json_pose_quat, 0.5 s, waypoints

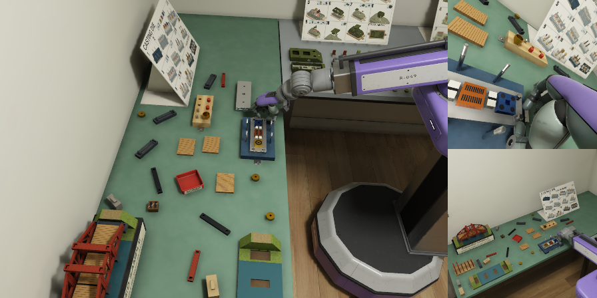R 635 -78 33, -3 0 -100, 90 -44 -2, 7, tips 18 29 104, 18 66 105, 7 36 85, -9 31 76, -18 31 68. Base. Camera 746 916 975, 2 -66 -75, -100 -6 2
{"arm": {"position": [0.635, -0.078, 0.033], "rotation": [0.007, -0.847, -0.531, 0.011], "gripper": 0.007, "thumb": [0.018, 0.029, 0.104], "index": [0.018, 0.066, 0.105], "middle": [0.007, 0.036, 0.085], "ring": [-0.009, 0.031, 0.076], "little": [-0.018, 0.031, 0.068]}, "base": [0.000, 0.000, 0.000]}

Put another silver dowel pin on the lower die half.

{"arm": {"position": [0.803, -0.102, 0.056], "rotation": [0.001, -0.779, -0.626, 0.004], "index": [0.017, 0.066, 0.105], "middle": [0.007, 0.036, 0.086], "ring": [-0.009, 0.032, 0.077], "little": [-0.018, 0.032, 0.070]}}
